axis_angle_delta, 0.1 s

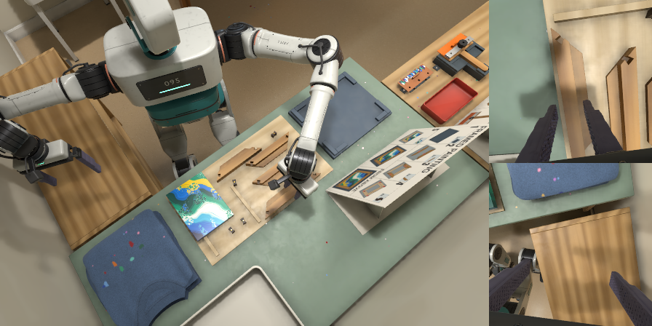R 310 -370 207, 0 0 -100, 0 -100 0, 128. L 526 276 63, 0 0 -100, -93 -37 -1, 42. Base. Camera 764 84 1027, -37 6 -93, 29 95 -5

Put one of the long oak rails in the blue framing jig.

right position: 0.0 0.0 0.0
left position: 0.0 -0.1 -2.1; rotation: -0.94 0.29 0.19 0.1
base: 0.0 0.0 0.0
